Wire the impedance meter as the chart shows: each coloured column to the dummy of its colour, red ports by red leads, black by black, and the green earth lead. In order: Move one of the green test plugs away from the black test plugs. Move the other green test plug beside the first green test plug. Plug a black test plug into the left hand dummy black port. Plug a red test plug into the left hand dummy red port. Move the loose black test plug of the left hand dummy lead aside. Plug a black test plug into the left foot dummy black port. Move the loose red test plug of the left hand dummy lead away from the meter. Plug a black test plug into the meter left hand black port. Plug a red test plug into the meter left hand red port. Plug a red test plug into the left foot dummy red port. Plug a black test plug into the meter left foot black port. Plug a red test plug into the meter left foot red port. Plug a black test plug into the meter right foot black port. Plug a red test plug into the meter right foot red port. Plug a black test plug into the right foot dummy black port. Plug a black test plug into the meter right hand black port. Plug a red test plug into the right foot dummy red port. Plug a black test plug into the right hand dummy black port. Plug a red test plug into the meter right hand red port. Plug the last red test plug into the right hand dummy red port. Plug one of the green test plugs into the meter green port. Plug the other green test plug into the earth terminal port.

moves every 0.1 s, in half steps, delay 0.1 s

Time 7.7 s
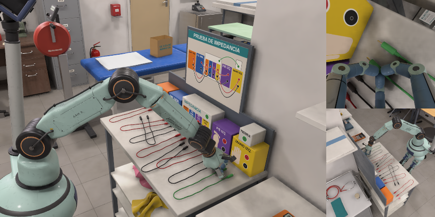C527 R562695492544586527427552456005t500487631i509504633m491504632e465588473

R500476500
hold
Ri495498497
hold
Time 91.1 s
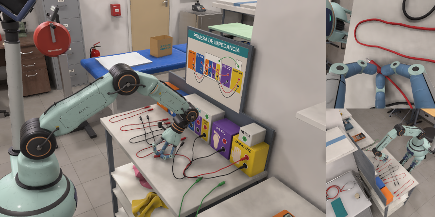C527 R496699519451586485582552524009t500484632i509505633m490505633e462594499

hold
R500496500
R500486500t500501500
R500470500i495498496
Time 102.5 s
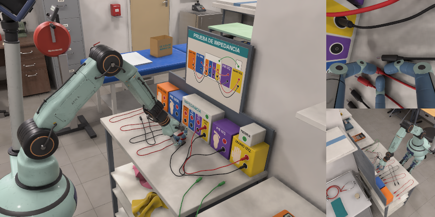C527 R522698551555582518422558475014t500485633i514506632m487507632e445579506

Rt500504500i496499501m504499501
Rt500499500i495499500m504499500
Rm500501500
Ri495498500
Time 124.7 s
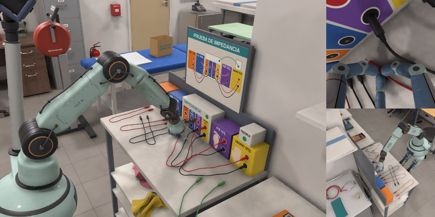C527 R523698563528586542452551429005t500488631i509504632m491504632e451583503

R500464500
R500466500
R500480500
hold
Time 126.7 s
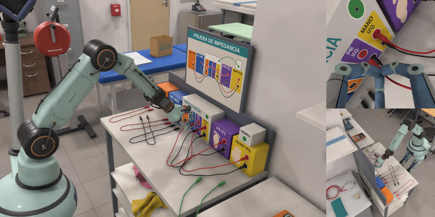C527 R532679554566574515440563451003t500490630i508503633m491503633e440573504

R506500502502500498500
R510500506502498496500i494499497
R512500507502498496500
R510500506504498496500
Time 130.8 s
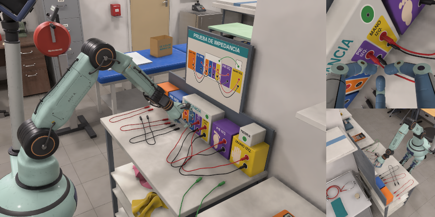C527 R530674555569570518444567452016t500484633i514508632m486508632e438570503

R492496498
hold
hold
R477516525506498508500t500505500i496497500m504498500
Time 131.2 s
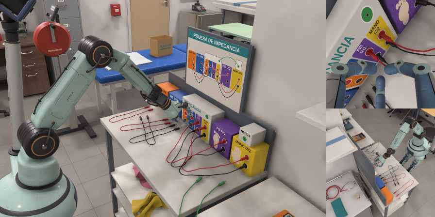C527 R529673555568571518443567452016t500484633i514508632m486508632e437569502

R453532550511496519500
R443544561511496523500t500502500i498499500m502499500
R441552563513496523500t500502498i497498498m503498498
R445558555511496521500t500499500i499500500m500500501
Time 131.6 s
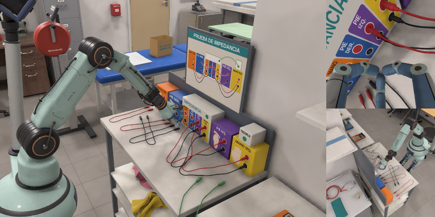C527 R517682567557578525435562456008t500488632i511506632m489506632e437572507

R452558548509498518500t500502499i497498499m503499499
R473538529505498512500t500503498i495497497m504497497
R490514509t500504498m505497497
Rt500500501i501501501m499500501
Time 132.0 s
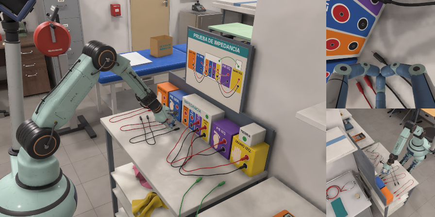C527 R510691573549582529430557457001t500491630i507504630m492504630e438576511

hold
R502500500t500492502i508505502m493505502
R508506502500502502500t500492501i508504501m493504501
R516512505
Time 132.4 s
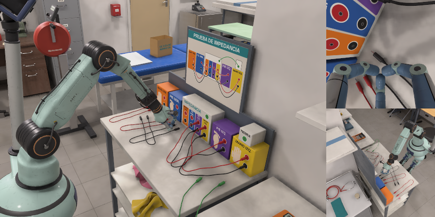C527 R511691573549582529430557458013t500485633i512507632m487507632e439576511

R518516507498502502500
R516520507498500504500m499501500
R512522505
R510522503
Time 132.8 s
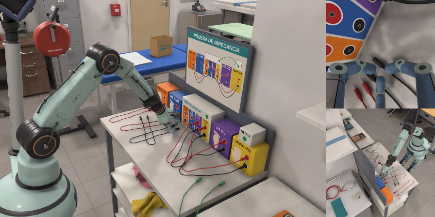C527 R514696575547584528428555457020t500482633i516509632m485509632e442581513

R508522502
R506518502
hold
Ri500501501
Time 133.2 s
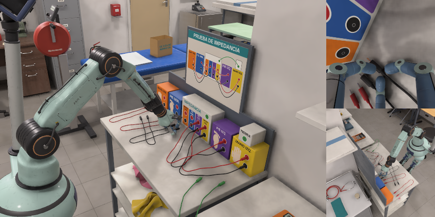C527 R515699575547584528428555457019t500482633i516507632m485508632e443583514

Ri500502501
R502506502i500503501m499502501
hold
Ri500504502m499503502
Rt500505500i496501501m504500501
Ri496500501
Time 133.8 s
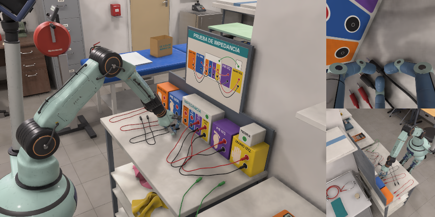C527 R515699575547584528428555457019t500482633i516507632m485507632e443583514

Rt500505500i495499500m504499500
Rt500499500i495499500m505499500
Rt500499500i495499500m505498500
R502506500i495499500
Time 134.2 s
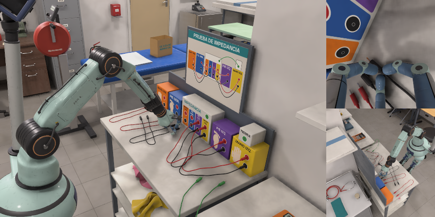C527 R515699575547584528428555457010t500486632i511505632m489506632e443583514

Ri495499500m504498500
Ri499501499m501500499
Rt500503499i496499497m504499497
Rt500504498m505499496
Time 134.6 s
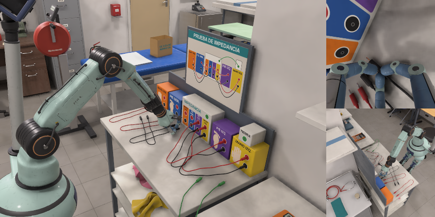C527 R515699575547584528428555457007t500485632i509504633m491504633e443583514

hold
R502498500i495498497
R502488500i495498496m506498496
R502470500
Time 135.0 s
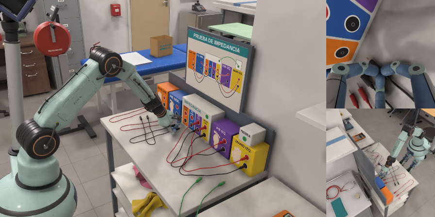C527 R515698575547584528428555457006t500487631i509504632m491504632e443583514

R500460500t500502500i494498496
R500472500
hold
Rm507497496
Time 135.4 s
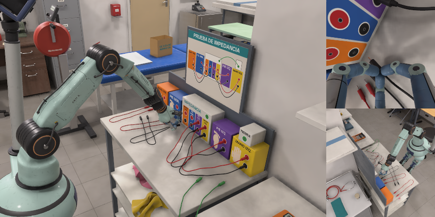C527 R515692575547584528428555457005t500488631i509504632m491504632e441580512

R500500500
hold
Rt500502499i493497496
hold
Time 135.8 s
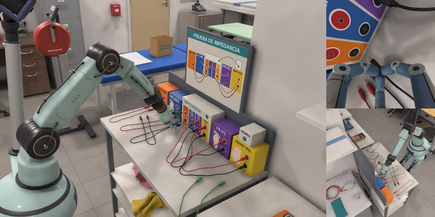C527 R515692575547584528428555457005t500489631i509504633m491504633e441580512

R507496488520498503500
R511492473546496506500
R516488461560494505500
R518488459544500504500t500501500
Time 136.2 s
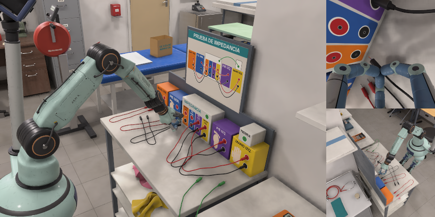C527 R517691572544577546427561468003t500490630i509503633m491503633e445578505

R524490463520506503500i493498496m507498496
R527496477508506502500
R528504491508504500500
R520506499t500501500m508498495
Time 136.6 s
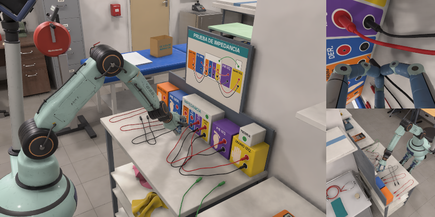C527 R522689566545569556426564480002t500491630i509502633m491502633e448578501

hold
hold
R500498500i492498495
hold
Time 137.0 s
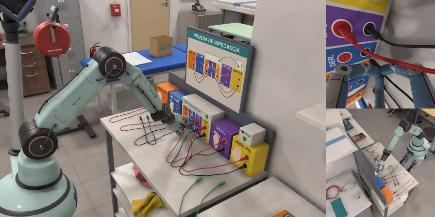C527 R524690566545569557426564482002t500491630i509502633m491502633e449579501

hold
R504500504500498504500
R508500506500496508500
R512502505498496508500
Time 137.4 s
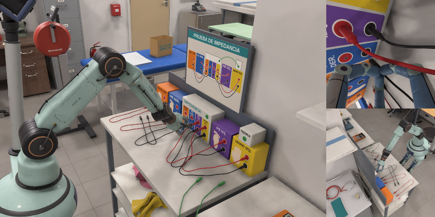C527 R525690567542570558424562481002t500491630i509502633m491502633e449580501

R514504503496496508500
R512506505
R508506508
R506502508
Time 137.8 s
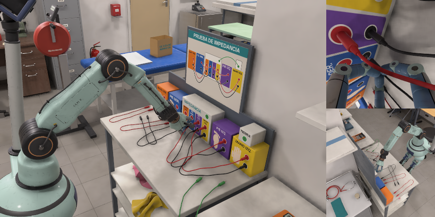C527 R527691568539572557422559478002t500491630i509502633m491502633e451582502

R506498504
hold
hold
hold
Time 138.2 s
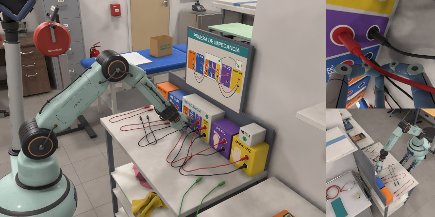C527 R528691569539572557422559478002t500491630i509502633m492502633e451582502

R506500504
R512500507
R518502509
R517502511
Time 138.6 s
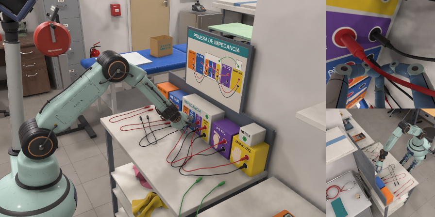C527 R529691570539572557422559478002t500492629i509503633m492503633e452584502

R517500511
R515500511
R508502506
R504502502
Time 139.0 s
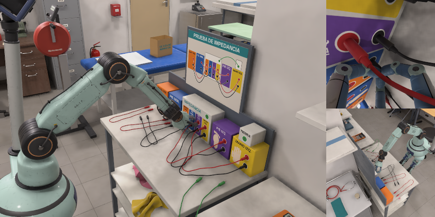C527 R531690570539572557422559478002t500492629i509505633m491505633e452584503

R500502500
R496502498
R496500498
hold
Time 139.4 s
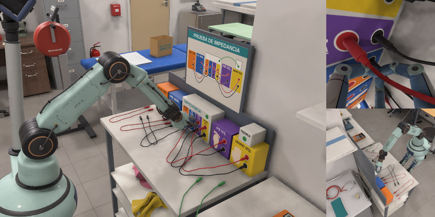C527 R530691570539572557423559478002t500491630i508503633m491503633e452584502

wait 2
Rm508498495
Rt500499501i496500496m505500496
Rt500496502i501503498m499503498
Rt500493502i505505499m495505499
Rt500493503i505505500m495506500
Rt500494503i505504501m495504501
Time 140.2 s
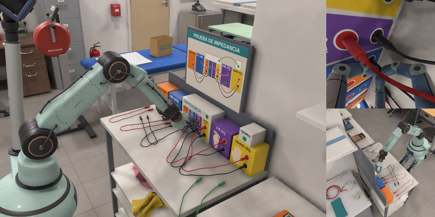C527 R530690570539572557423559478011t500485632i512506632m488506632e452584502

R498500498
R489490487t500499500m499500500
R477478477t500501499
R471474471
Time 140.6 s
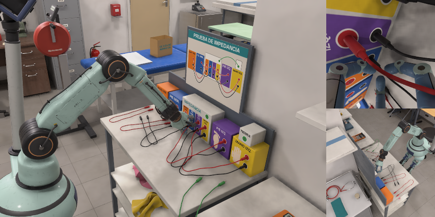C527 R528688567539572557423559478017t500483633i514508632m486508633e450580501

R471474473
R481484483
R492496494
hold
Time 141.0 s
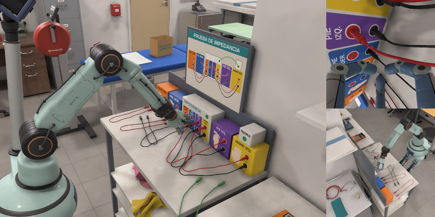C527 R524685563539572557423560478017t500484632i514508633m486508633e447576498

hold
R481498525492506498500t500505500i496497500m504498500
R457494552484510495500
R440496569478512495500m504498500
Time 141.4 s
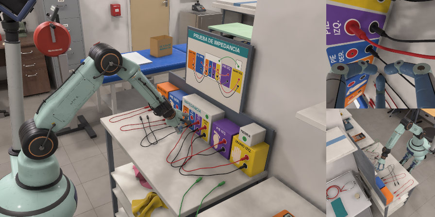C527 R519684568542574552423559478011t500487632i512507633m488507633e443574502

R436504571474514497500t500501499i498499498m503499498
R436514571470516496500t500503498i495498497m505497497
R436520573468518496500t500500499i498499499m501499499
R436526569470516500500t500502499i497498498m503498498
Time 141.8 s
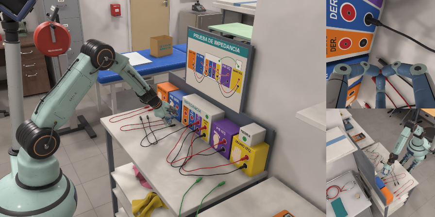C527 R506687583549582530422557474003t500490631i508505631m492504631e435576514

R441530557474512505500t500502499i497498498m503498498
R464518532486506503500t500499502i501501502m498501502
R487506511496502502500
hold
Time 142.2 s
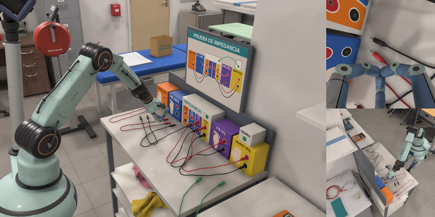C527 R497691591549586517419552472004t500489632i508505632m491504632e432581523

Rm499501501
R502502498t500494500i506503500m495504500
R510508499500502498500t500493500i507504500m494504500
R518516499
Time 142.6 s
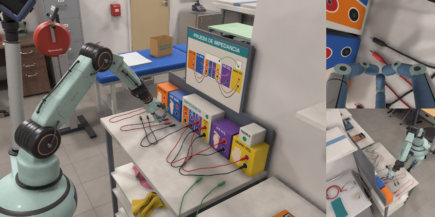C527 R498692590549585517419552473013t500485633i512507632m488507632e432582523

R518520501500502498500
R516520501
R512522501500502498500
R508520502
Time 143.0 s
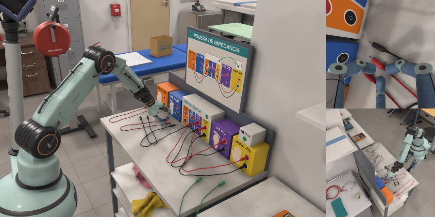C527 R502696590550585516419553474020t500482633i516509632m485509632e435586525

R504518502
R502516500
R502510500
hold
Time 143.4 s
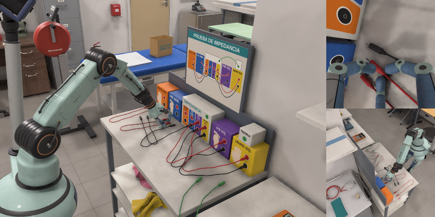C527 R502699591551585516419553474020t500482633i516508632m485508632e435588526

hold
Rt500506500i496499501m504499501
hold
Rm504498501
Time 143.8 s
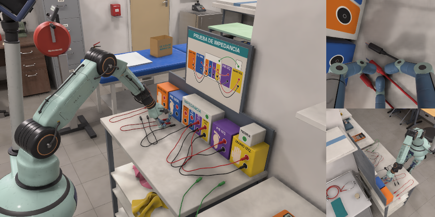C527 R502699591551585515419553474015t500485633i514507633m487507633e435588526

Rt500499500i495499500m505498500
Rt500499500i495498500m505497500
Ri495498500m505497500
Ri495498500m501500500
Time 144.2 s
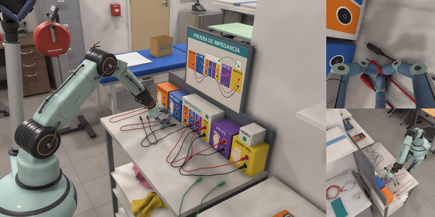C527 R502699591551585516419553474008t500485632i510504633m491505633e435588526

Ri497500500
Rt500502499i496500498m504498497
Rt500504498i495498496m507497496
R502504500
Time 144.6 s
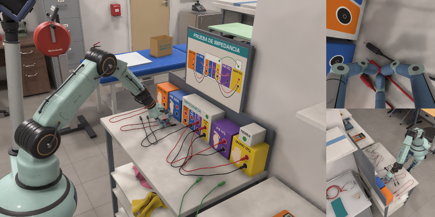C527 R502699591551585516419553474007t500485632i509504633m491505633e435588526

R502498500
R502488500
R500470500t500502499i493498495m507497495
R500460500t500501500i494499497m505498497
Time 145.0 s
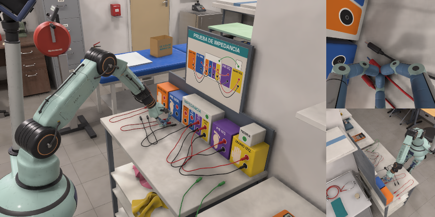C527 R502696591551585516419553474005t500488631i510503633m492504633e435586525

R498474500
hold
hold
Rm506498496
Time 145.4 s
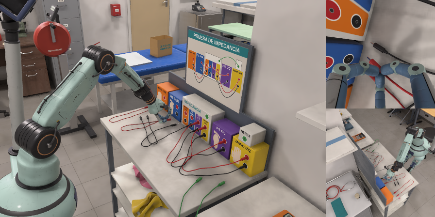C527 R502692591551585516419553474004t500488631i509503633m492504633e434584524

R504494494500498498500t500501500
R519474471498492492500
R537454444495486488500
R548446424491482486500
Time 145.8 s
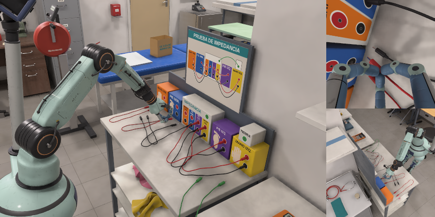C527 R507687585554582517424557469004t500489631i509503633m492504633e434579519

R552450417489480483500
R552464423489480485500
R551478435489482487500
R548492460490488492500
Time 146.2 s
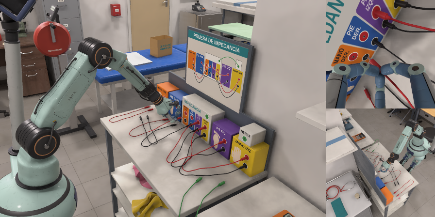C527 R518679568560578520436561454004t500489631i509503633m492504633e436572509

R541500484494494494500
R522504497
R506502498
hold
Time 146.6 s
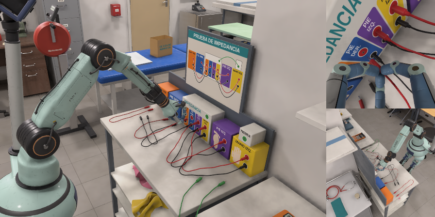C527 R524679566561577519439562450004t500489631i509503633m492504633e438574508

hold
R506498504
R512496507500498502500
R516496505
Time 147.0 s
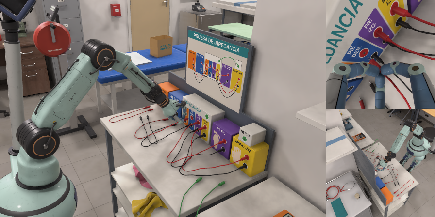C527 R525678567561577520439561450004t500489631i509503633m492504633e438574508

R514496505
R512500507
R510506508
R508504506
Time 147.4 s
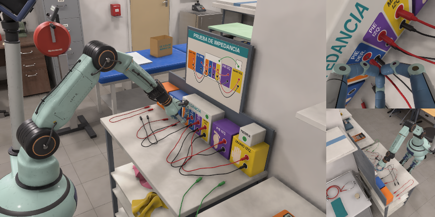C527 R527679568560577520439561450004t500489631i509503633m492504633e440576509

R506500504
hold
hold
hold
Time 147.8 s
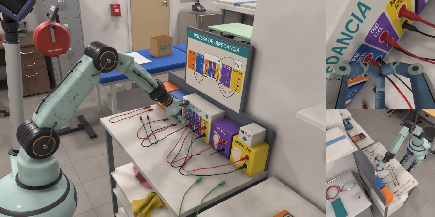C527 R528679569560577520439561450004t500489631i509503633m492504633e440576509

hold
R508500504t500502499i493498495m507497495
R512500507
R516500509502500500500i492497495m508496495
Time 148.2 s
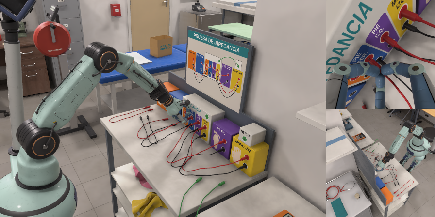C527 R529679569560577520439561450004t500490630i509504633m492504633e441577510

R518500509
R518500509
R516500509
R510500504
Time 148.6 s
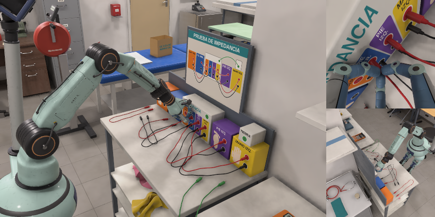C527 R531678570560577520438561450004t500491630i509505634m491506634e442578510

R506502502
R500502498
R496502496
hold
